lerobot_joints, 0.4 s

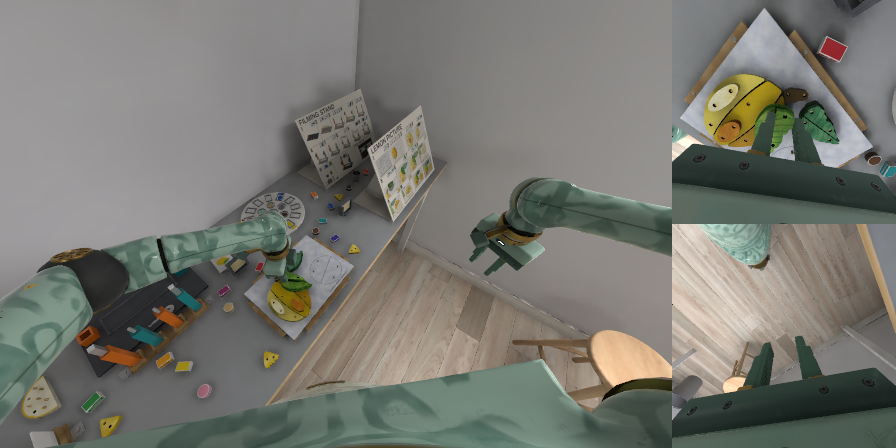R joints 48 82 -64 120 102 -92 135, 334 -399 192, 0 -1 -100, 93 36 -1, 32. L joints 65 21 -94 80 90 -86 -13, 447 95 60, 0 0 -100, 98 -20 0, 25. Torso joints 435. Base. Head -8 50. Camera 113 -11 668, 64 -9 -77, -14 -99 0
{"right_j1.pos": 47.8, "right_j2.pos": 82.0, "right_j3.pos": -64.0, "right_j4.pos": 120.0, "right_j5.pos": 102.2, "right_j6.pos": -91.8, "right_j7.pos": 134.6, "right_grip.pos": 29, "left_j1.pos": 64.5, "left_j2.pos": 20.9, "left_j3.pos": -93.9, "left_j4.pos": 79.8, "left_j5.pos": 90.2, "left_j6.pos": -85.9, "left_j7.pos": -12.9, "left_grip.pos": 23, "t1.pos": 434.9, "forward.pos": 0.0, "left.pos": 0.0, "turn_left.pos": 0.0, "pan.pos": -8.1, "tilt.pos": 50.1}

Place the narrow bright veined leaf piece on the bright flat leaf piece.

{"right_j1.pos": 47.8, "right_j2.pos": 82.0, "right_j3.pos": -64.0, "right_j4.pos": 120.0, "right_j5.pos": 102.2, "right_j6.pos": -91.8, "right_j7.pos": 134.6, "right_grip.pos": 29, "left_j1.pos": 64.1, "left_j2.pos": 20.4, "left_j3.pos": -94.0, "left_j4.pos": 79.1, "left_j5.pos": 89.7, "left_j6.pos": -85.5, "left_j7.pos": -13.1, "left_grip.pos": 11, "t1.pos": 434.9, "forward.pos": 0.0, "left.pos": 0.0, "turn_left.pos": 0.0, "pan.pos": -8.1, "tilt.pos": 50.1}
